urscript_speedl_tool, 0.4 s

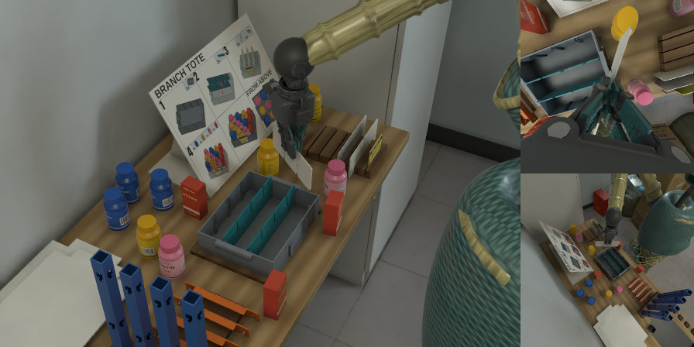R 61 1004 1200, 0 100 0, 89 0 45, 2. Base. Camera 1187, -1 67 74, 100 1 0

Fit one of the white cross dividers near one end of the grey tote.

speedl(in_tool([-0.101, -0.197, 0.007, 0.00, -0.02, -0.74]), a=5)
rq_move(255)
set_base([0.000, 0.000, 0.000])
